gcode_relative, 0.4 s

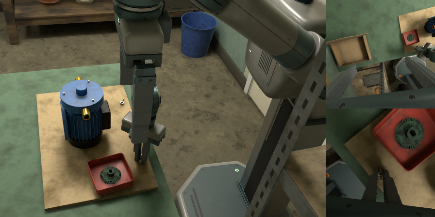R 526 133 845, 0 0 -100, 78 -63 0, 13. L 620 453 1373, 0 0 -100, 0 -100 0, 128. Camera 698 886 1761, -21 -72 -66, -97 20 9

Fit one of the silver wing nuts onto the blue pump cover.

T1 G91 G1 X-0.6 Y0.4 Z34.2 A0.0 B0.0 C0.0 S0.0
